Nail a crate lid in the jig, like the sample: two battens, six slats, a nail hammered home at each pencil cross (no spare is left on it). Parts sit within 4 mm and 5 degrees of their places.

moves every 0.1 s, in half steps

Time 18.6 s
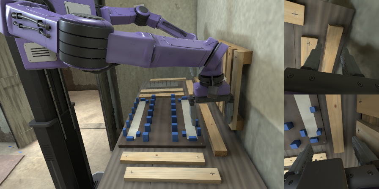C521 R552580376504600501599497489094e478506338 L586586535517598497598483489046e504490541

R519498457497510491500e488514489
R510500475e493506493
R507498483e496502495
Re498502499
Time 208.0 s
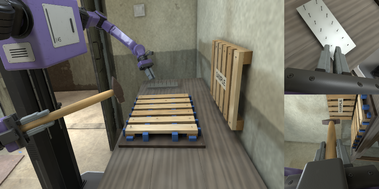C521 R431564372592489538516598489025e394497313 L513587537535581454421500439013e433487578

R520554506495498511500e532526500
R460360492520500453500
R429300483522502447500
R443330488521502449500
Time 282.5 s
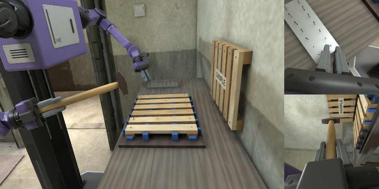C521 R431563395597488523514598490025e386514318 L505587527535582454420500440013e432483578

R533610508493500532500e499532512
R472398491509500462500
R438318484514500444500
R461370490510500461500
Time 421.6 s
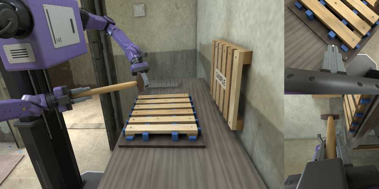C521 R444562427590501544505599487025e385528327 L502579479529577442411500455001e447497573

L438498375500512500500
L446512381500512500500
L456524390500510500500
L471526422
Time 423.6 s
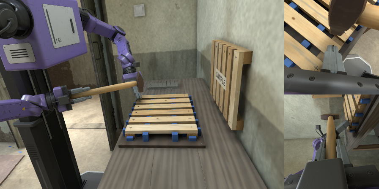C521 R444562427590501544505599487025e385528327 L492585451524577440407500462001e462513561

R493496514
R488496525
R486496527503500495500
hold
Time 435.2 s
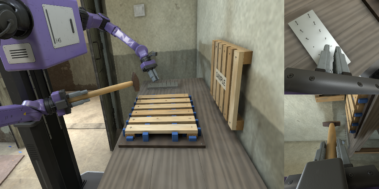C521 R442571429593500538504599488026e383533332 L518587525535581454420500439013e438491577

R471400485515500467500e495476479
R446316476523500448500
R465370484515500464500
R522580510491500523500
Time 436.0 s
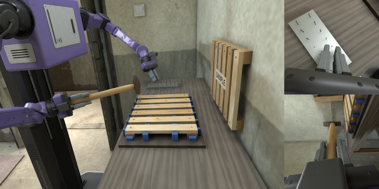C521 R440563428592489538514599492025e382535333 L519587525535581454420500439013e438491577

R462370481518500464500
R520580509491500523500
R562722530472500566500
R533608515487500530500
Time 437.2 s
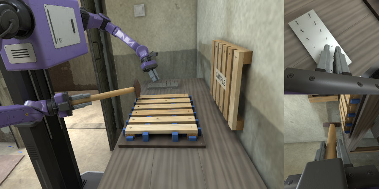C521 R441564428593496538508599490025e382534332 L519587525535581454420500439013e438491577

R456352480521500451500e491468477
L498498499
R495478497
hold
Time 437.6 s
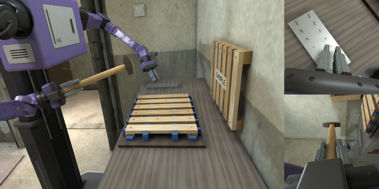C521 R437552426591480537523597496025e381529329 L519587525535581454420500439013e438491577

hold
hold
R498496499505500493500
hold
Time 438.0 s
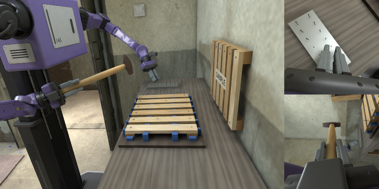C521 R437551426591480537523597497025e381529329 L519587525535581454420500439013e438491577

R502496501503500492500
R502496501503500492500
hold
hold
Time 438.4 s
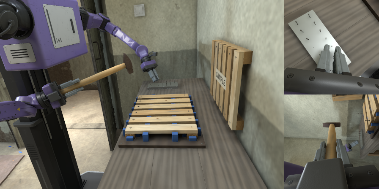C521 R437551426590478537525597497025e381530329 L519587525535581454420500439013e438491577

hold
R499490494506502495500
R500484490510504492500
R500484490
R508514496504502501500
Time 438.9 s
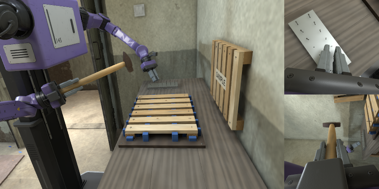C521 R437550425591476534526597499025e381530329 L519587525535581454420500439013e438491577

R544644518485500540500
R568744532472500570500
R532614517487500530500
R472400488515498467500e494476481
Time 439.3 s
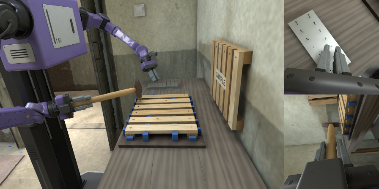C521 R444573428594498535505599491026e383536334 L519587525535581454420500439013e438491577

R442320475523498448500e488450458
R462370481519500462500
R519580511493500517500
R562724530473500564500
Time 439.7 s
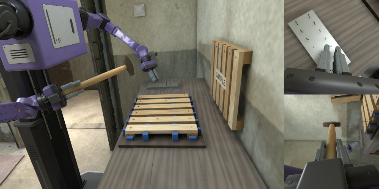C521 R438555426592482535520598498025e381531330 L518587525535581454420500439013e438491577

R535616516486500531500
R476410489513500470500e496478481
R446330476520498453500
R457354478
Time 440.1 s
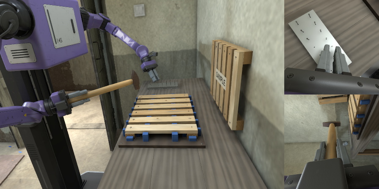C521 R440560426592485535517598497025e382532331 L519587525535581454420500439013e438491577

R478434490
hold
hold
hold
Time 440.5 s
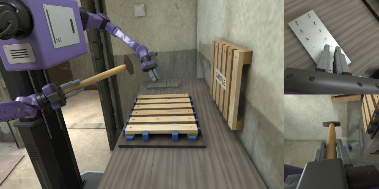C521 R438552425591479535523597499025e381530329 L519587525535581454420500439013e438491577

hold
hold
R497488498503500492500
R503506502501500498500
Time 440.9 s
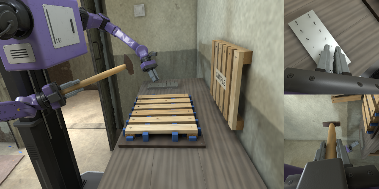C521 R437552425591479535523597499025e381530329 L519587525535581454420500439013e438491577

R538632519485500536500
R565736532471500567500
R530612516487500530500e500530524
R472400488514500466500e492478483
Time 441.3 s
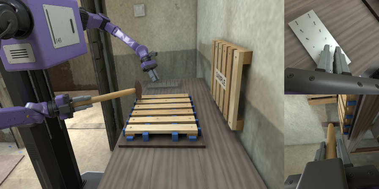C521 R444573428593499536504600491026e383536334 L519587525535581454420500439013e438491577

R442318475523498448500
R464370482516500465500
R519580511491500523500
R562722530472500566500
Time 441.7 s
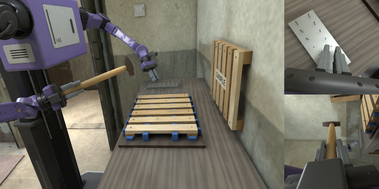C521 R438556426592483536519598498025e381531330 L518587525535581454420500439013e438491577

R533608515488500528500
R472398488514498466500e496476481
R442318475523498448500
R461370483515498467500
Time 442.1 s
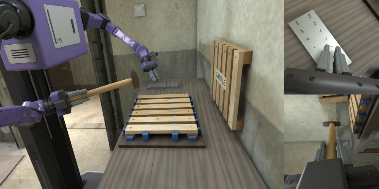C521 R440559427592485536518598496025e381532331 L519587525535581454420500439013e438491577

R519580511490500525500
R562722530473500569500
R533608515487500530500
R472398488515500467500e495476482
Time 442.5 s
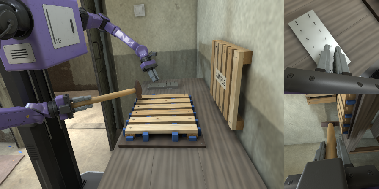C521 R444573429593500537503600491027e383536334 L519587525535581454420500439013e438491577

R440318474522498447500e488450460
R462370481516500465500
R520580509490500525500
R562722530472500566500
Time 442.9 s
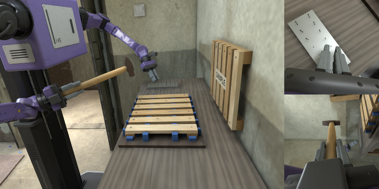C521 R438556426591483537519598498025e381531330 L518587525535581454420500439013e438491577

R535614516486500531500
R476410489513500470500e496480485
R445330474520498453500
R457354478517500461500
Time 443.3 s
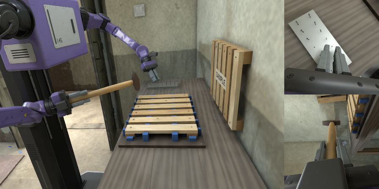C521 R440560427592487537516599496025e381532331 L519587525535581454420500439013e438491577

hold
hold
hold
hold
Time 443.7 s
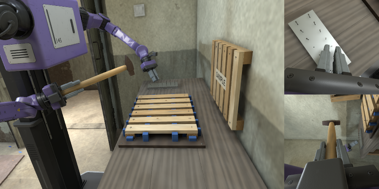C521 R437553426591480536522597499025e381530329 L519587525535581454420500439013e438491577

R498496499503500492500
R498496499
hold
hold
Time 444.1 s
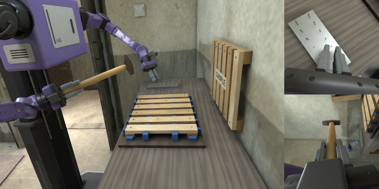C521 R437552426591478536523597499025e381530329 L519587525535581454420500439013e438491577

R497490501501500491500
R502510504498500496500
R537636520482500534500
R565738532471500567500
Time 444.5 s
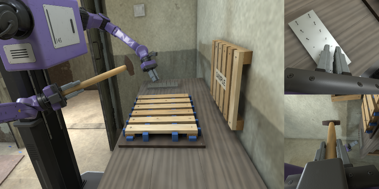C521 R438556426591482537521598497025e381531330 L519587525535581454420500439013e438491577

R530612516487500530500e500526522
R472398488515500467500e492476480
R442318475522498447500
R462370481515500467500
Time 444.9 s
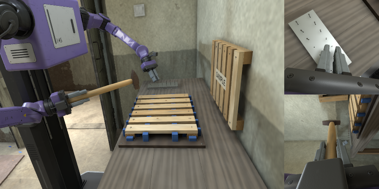C521 R439559427592484537519598495025e381532331 L519587525535581454420500439013e438491577

R519580508490500525500
R561722527474500567500
R533608515487500530500
R475398488514500466500e495476482
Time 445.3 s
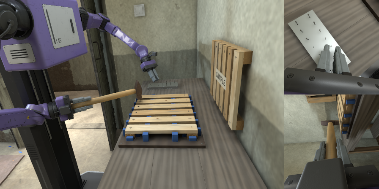C521 R444574429593499537505599490027e382536335 L519587525535581454420500439013e438491577

R442318475521498449500e488448460
R462370481516500465500e490464472
R518580510490500525500e500518514
R560720529474500567500e507556546
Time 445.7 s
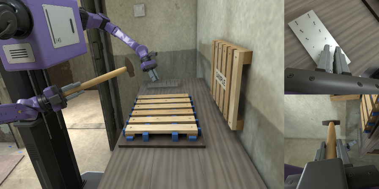C521 R438557426591482537521598496025e381531330 L518587525535581454420500439013e438491577

R533608515487500530500e503526521
R475396488515500467500e498478482
R443318473523500448500
R462370481516500465500
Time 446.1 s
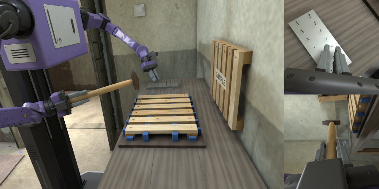C521 R439560427591485538518598495025e381532331 L519587525535581454420500439013e438491577

R519580508491500523500
R560720529472500566500
R533608515487500530500
R475396488514500466500e495476482
